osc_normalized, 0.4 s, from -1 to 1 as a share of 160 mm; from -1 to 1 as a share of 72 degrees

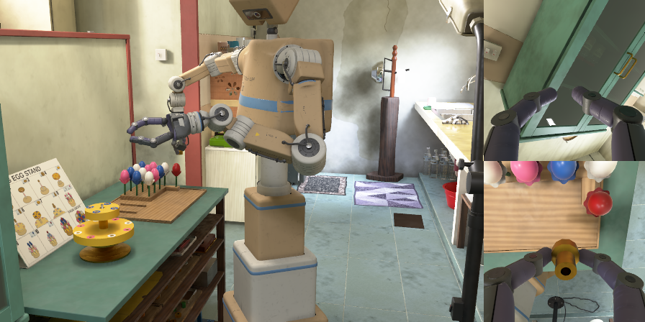R 247 -597 221, 0 1 -100, -59 -81 0, 25, tips 0 -20 146, 0 21 146. L 517 327 467, 99 4 -14, -10 85 -52, 16, tips 0 16 146, 0 -16 147. Base. Camera 615 1628 691, -28 -93 -23, -96 29 -1

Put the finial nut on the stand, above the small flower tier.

[0.005, 0.003, -0.016, -0.002, -0.005, 0.071, 0.84, 0.000, 0.000, 0.000, 0.000, 0.000, 0.000, 0.000, 0.000, 0.000, 0.000, 0.000, 0.000, 0.75, 0.000, 0.000, 0.000, 0.000, 0.000, 0.000, 0.000, 0.000, 0.000]
